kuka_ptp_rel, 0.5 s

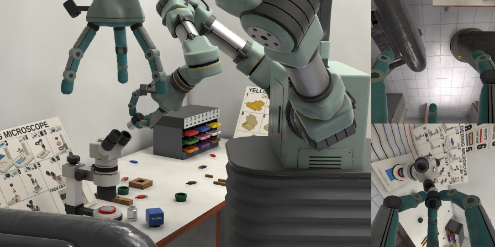R joints 127 8 -106 131 -140 130 -36, 430 -95 343, 64 -41 -65, 3 -83 56, 24, tips 0 -20 146, 19 9 146, -17 8 145. L joints 151 50 -126 76 -119 149 -131, 426 421 505, -1 0 -100, 0 -100 0, 142, tips 0 82 147, 71 -41 147, -71 -41 147. Torso joints 336. Base. Camera 317 1349 638, 0 -98 -21, -100 0 2

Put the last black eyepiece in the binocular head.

R: PTP_REL {A1 -1.71, A2 1.57, A3 -1.60, A4 2.02, A5 -3.44, A6 -1.78, A7 2.06}
R: GRIP(9.1)
L: PTP_REL {A1 -0.04, A2 -0.05, A3 0.03, A4 -0.03, A5 0.01, A6 -0.01, A7 0.02}
